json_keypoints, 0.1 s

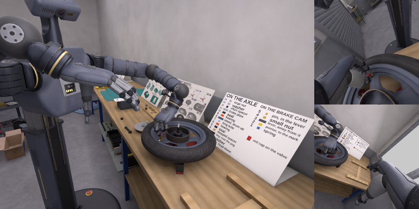R 470 -241 367, 21 14 -97, 79 55 26, 96, tips 15 -11 124, 21 103 125, 4 105 126, -13 105 122, -28 103 103. L 491 120 123, 0 0 -100, 53 85 0, 3, tips 16 -38 124, 24 -56 125, 6 -55 125, -10 -42 56, -22 -42 51. Base. Camera 694 -568 523, -29 89 -34, 95 32 2
{"right": {"points": [444.1, -258.0, 483.0, 423.7, -272.8, 352.1, 515.5, -208.5, 382.0], "thumb": [15.2, -10.6, 123.5], "index": [20.9, 103.0, 125.1], "middle": [3.7, 104.8, 125.6], "ring": [-12.8, 105.0, 121.7], "little": [-27.6, 103.1, 102.9]}, "left": {"points": [491.3, 119.9, 242.6, 497.3, 129.4, 122.6, 485.1, 110.1, 122.6], "thumb": [15.9, -37.6, 124.2], "index": [23.9, -55.6, 125.1], "middle": [5.9, -55.2, 125.4], "ring": [-10.3, -42.1, 56.3], "little": [-21.9, -42.1, 50.8]}, "base": [0.0, 0.0, 0.000]}

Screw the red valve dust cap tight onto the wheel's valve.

{"right": {"points": [444.2, -258.4, 483.0, 423.8, -273.0, 352.1, 515.6, -208.7, 382.0], "thumb": [15.2, -10.9, 123.2], "index": [20.9, 104.5, 125.0], "middle": [4.5, 104.8, 125.6], "ring": [-12.8, 105.8, 121.7], "little": [-27.4, 102.8, 103.1]}, "left": {"points": [490.5, 118.1, 242.6, 500.0, 123.5, 122.6, 482.6, 113.8, 122.5], "thumb": [15.1, -46.0, 122.0], "index": [22.9, -51.7, 124.0], "middle": [5.8, -52.2, 123.4], "ring": [-10.5, -42.3, 56.2], "little": [-21.5, -42.1, 50.6]}}
